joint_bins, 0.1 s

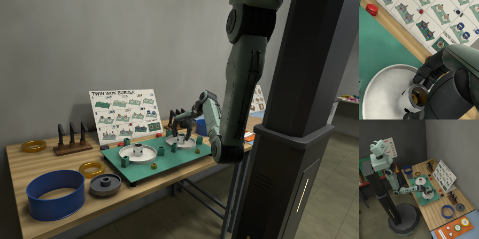R joints 34 -7 122 25 -87 -39, 459 -135 83, 0 0 -100, 98 18 0, 55, tips 19 19 149, 31 93 150, 8 93 150, -13 50 75. Torso joints 675. Base. Camera -289 588 503, 70 -65 -30, -65 -75 10

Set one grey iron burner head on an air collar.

128 128 129 128 127 129 121 128 128 128 128 128 128 128 128 128 128 127 130 128 128 128 128
